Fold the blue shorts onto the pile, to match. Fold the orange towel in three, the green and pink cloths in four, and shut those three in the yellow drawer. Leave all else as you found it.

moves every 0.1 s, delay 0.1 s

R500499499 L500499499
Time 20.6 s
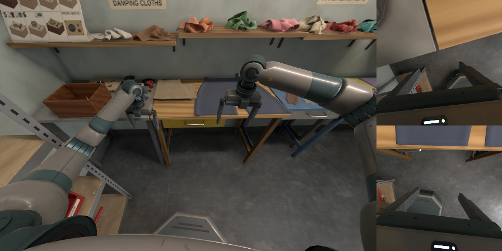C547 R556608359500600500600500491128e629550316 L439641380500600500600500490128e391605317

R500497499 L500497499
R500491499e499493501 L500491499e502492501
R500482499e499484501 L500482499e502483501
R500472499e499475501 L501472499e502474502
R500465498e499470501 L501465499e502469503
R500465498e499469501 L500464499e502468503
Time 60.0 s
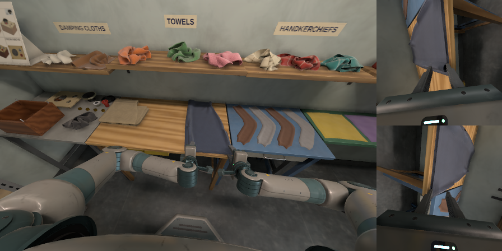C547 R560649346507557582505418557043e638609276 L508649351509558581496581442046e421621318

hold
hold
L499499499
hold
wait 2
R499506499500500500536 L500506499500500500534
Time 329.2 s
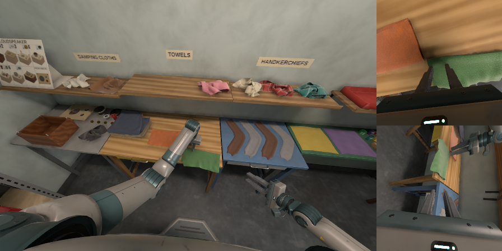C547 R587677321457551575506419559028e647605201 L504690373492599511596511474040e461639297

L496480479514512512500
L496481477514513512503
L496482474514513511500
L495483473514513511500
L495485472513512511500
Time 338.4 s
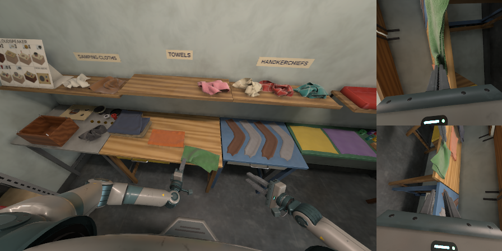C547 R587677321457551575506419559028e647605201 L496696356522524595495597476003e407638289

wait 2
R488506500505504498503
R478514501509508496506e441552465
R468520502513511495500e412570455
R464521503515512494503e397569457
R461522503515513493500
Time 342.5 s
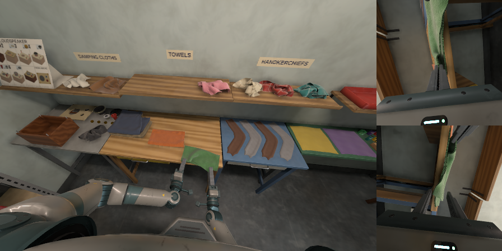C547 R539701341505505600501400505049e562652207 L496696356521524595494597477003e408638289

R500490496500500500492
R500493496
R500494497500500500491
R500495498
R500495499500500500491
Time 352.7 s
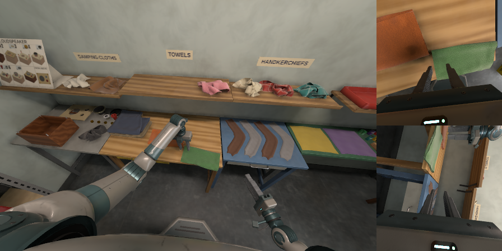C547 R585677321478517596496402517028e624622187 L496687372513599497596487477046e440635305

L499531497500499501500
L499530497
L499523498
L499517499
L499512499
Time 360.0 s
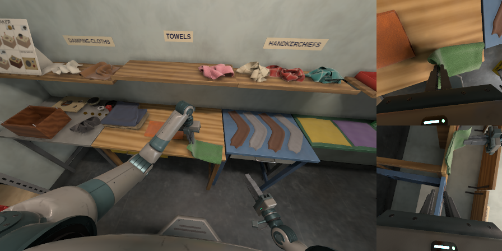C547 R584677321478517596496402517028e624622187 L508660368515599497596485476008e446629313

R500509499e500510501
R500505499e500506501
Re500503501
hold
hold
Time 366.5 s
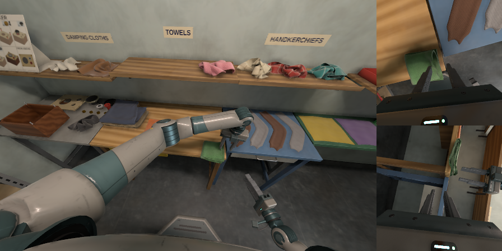C547 R584677321478517596496402517028e624622187 L558657355494600504596506474049e479594333

L471461504509511495500
L459460505510512495497
L450461506510512495500
L446465505510512495500
L445471505510513495500
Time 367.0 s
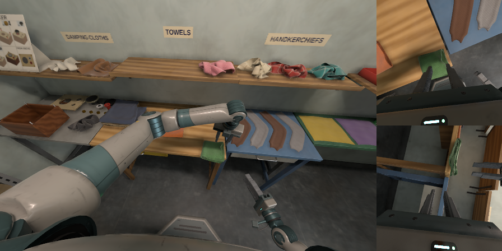C547 R584676321478517596496402517028e624622186 L547642357502599516592504462046e462589340

L445475505511513495500
L445479505511513495500e428492503
L444481505511513495500
L443483505511514495500
L442484505511514494497
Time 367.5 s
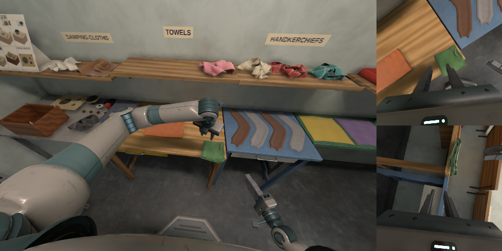C547 R584677321478517596496402517028e624622187 L526632359513595530584505447046e434587343

L441486505511514494500
L440488505512513494500
L440491505512513494500
L441494505512513494500e414492460
L442496504511513495500e416489455
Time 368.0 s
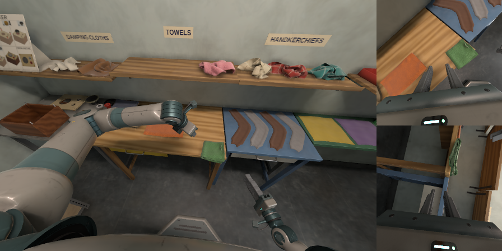C547 R585677321478517596496402517028e625622187 L504627362528587540574508433043e402585335

L442498504511513495500
L443498505510512495500
L443499505510512495500
L443498505510512494500
L443499504510512494497
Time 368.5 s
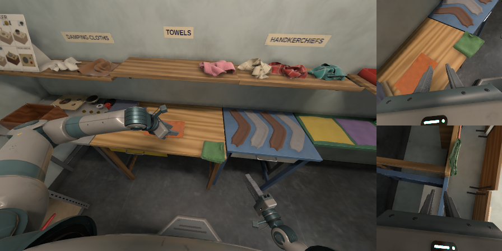C547 R585677321478517596496402517028e625622187 L479627365542578547560514422043e365579310

L443499505511512494500
L443499505511512495500
L443500505510512495500
L447498505510511495500
L461498504508508496500
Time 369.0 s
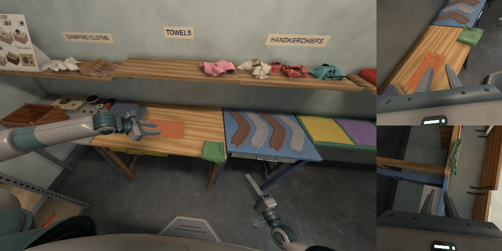C547 R585677321478517596496402517028e625622187 L459627366555568548549521415040e350570291

L477498502505504497500
hold
hold
hold
hold
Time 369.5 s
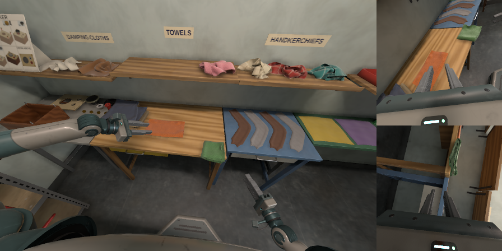C547 R585677321478517596496402517028e625622187 L449627368561563549544525414040e345564282

R500499500
R499498501501500500500
R499495504502500501500
R498491508503500502500
R497487512504500503500
R495482516505501503500e500506511
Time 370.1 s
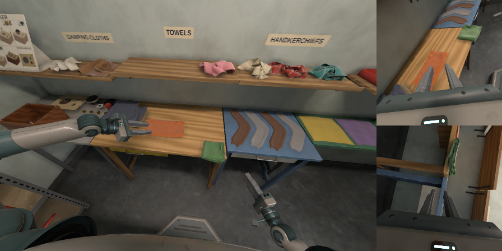C547 R584675323478515596497401515028e625623188 L449627368560563549544525414040e345564282

R494478520506501504500e500508514
R493473524507502505500e501509517
R493469527508502505500e502509521
R492464530509502506500e503509525
R492461532510502507500e503510528
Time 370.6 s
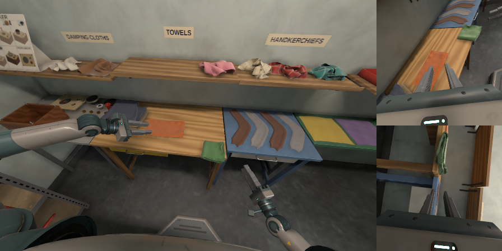C547 R582666332479505598503400506028e625626194 L449627368560563549544525414040e345564282

R492457533511502508500e503510531
R492454535511503508500e503510534
R493450536512503509500e504509537
R493448536512504509500e504509540
R494447536511504510500e505508542
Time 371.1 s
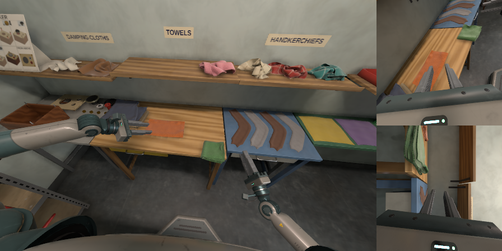C547 R579648346483489598514401491028e626630206 L449627368560563549544525414040e345564282

R495445536511504510500e505506545
R495444536510504510500e505504547
R495443535509504510500e505502549
R495444535508504510500e505500551
R496445534507503510500e505498552
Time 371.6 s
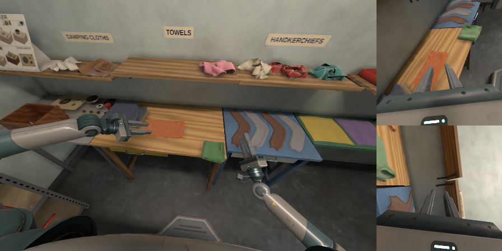C547 R576627360491473596527407476028e628632223 L449627367560563549544525414040e345564282

R496446533506503509500e505495554
R495448531505503509500e506492554
R494449530504503508500e506488555
R493451529502503508500e505485556
R493453528500503507500e505482555
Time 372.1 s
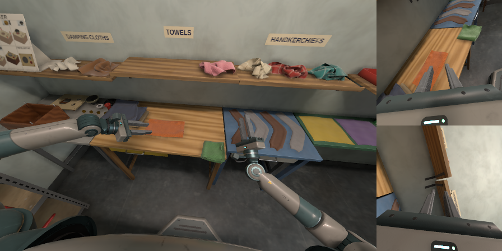C547 R574604374500465594538413468028e631629248 L449627367560563549544525414040e345564281

R492456526499502506500e506480554 L501499499
R491459525497502504500e506477553
R489462523496501503500e506474552
R488464521495501502500e505471550
R488467519494501501500e505468548
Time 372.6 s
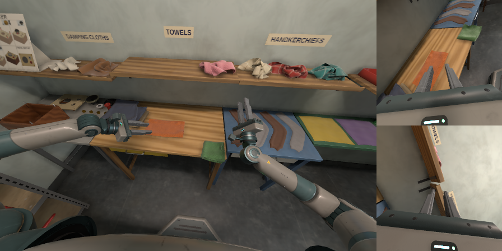C547 R570588385505468595542415469028e633620269 L449627367560563549544525414040e345564281

R488470517493501499500e505466546
R488473515492501497500e505464544
R488476513491501496500e505463541
R488478511491501495500e504461539
R489480509490501494500e504461535
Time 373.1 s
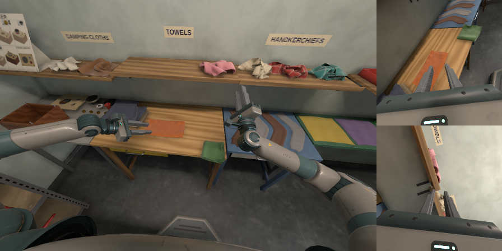C547 R565578391506477597540411477028e634609283 L449627367560563549544525414040e345564281

R490482506490500493500e504460532
R492484504490500492500e504459529
R493486503490501491500e504461526
R495487501491501490500e503462523
R496489500491501490500e502463521
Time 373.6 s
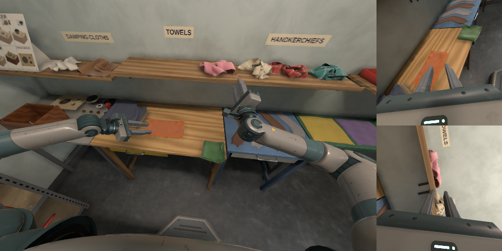C547 R561572393505489599530405488028e636594295 L449627367560563549544525414040e345564281

R498491498491501490500e503464518
R499492497491501490500e502465516
R500493496491502490500e502466515
R501494496492502491500e500470513
R502494495493502491500e502473510
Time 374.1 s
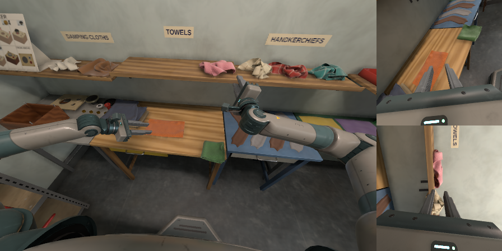C547 R560569393507501600515401500028e637577303 L449627367560563549544525414040e345564281

R503495495494501492500e501477507
R504495495494501492500e501478506
R504496495495501493500e501480505
R504496496496501494500e499483505
R503498496497501495500e500486504
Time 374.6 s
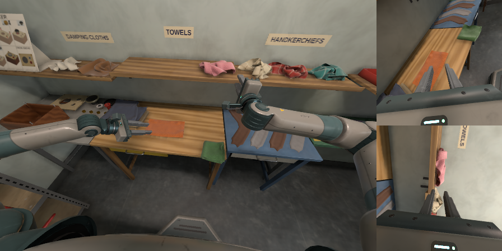C547 R561567391509508599504400508028e638569306 L449627367560563549544525414040e345564281

R502498496497501497500
R502498497498501498500
hold
hold
hold
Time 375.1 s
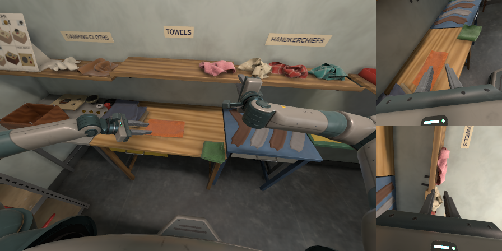C547 R562567391510511599501401510028e638566306 L449627367560563549544525414040e345564281

hold
hold
R502499498
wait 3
R501499501500500500504
R500497512
R498496526500500500505
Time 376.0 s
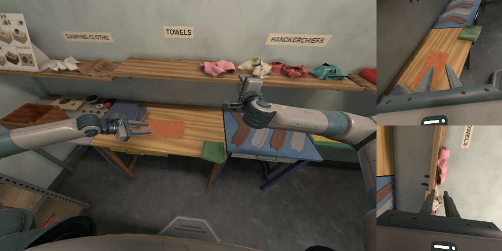C547 R562567391510511599501401510030e638566306 L449627367560563549544525414040e345564281

R497495537
R497495543e488494513
R497494544e486494514
R497494541e486493514
R498496529
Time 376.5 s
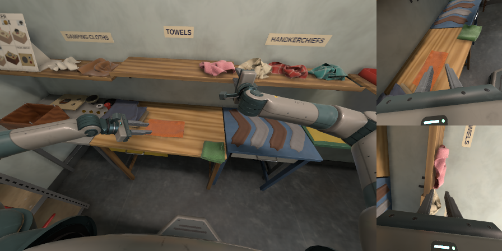C547 R561566404510511599501401511035e634565310 L449627367560563549544525414040e345564281

R499497516500500500503
hold
hold
hold
hold
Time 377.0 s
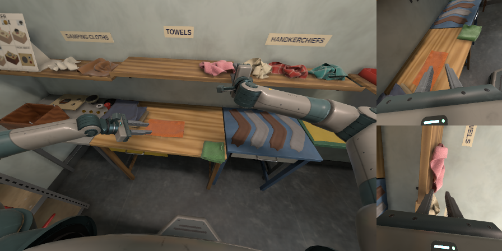C547 R560565412511511599501401511038e631563313 L449627367560563549544525414040e345564281

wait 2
R502501507
R503502516
R504503523
R504503525
R503502524
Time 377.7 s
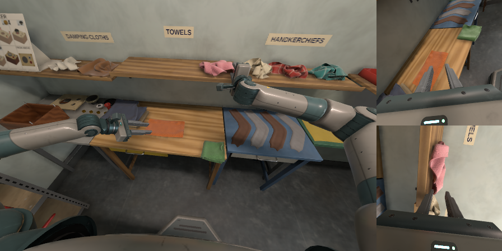C547 R561566417511511599501401511038e630564314 L449627367560563549544525414040e345564281

R503501523
R503501522
R504501520e494498505
R503500517
R502500512
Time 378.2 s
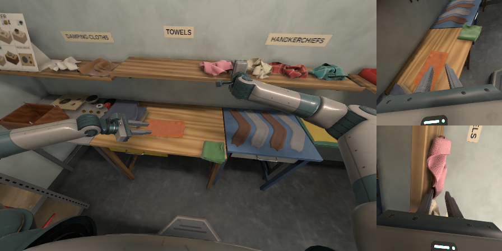C547 R562567428511511599501401511038e627564316 L449627367560563549544525414040e345564281

R502499507
hold
hold
R501499498500500500488
hold
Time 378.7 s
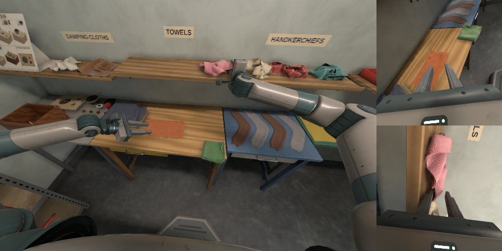C547 R562567430511511599501401511038e626564317 L449627367560563549544525414040e345564281

R501500498
hold
R501500498501500500489
hold
R501500498500500500492
R501500498500500500492
